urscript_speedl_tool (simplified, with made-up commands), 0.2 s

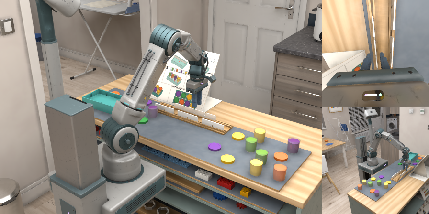R 147 830 1704, 1 100 -1, -62 0 -78, 26. Base. Camera 910, -1 44 90, 100 2 0

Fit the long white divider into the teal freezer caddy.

speedl(in_tool([0.007, 0.005, 0.101, -0.06, -0.03, 0.04]), a=5)
rq_move(195)
set_base([0.000, 0.000, 0.00])
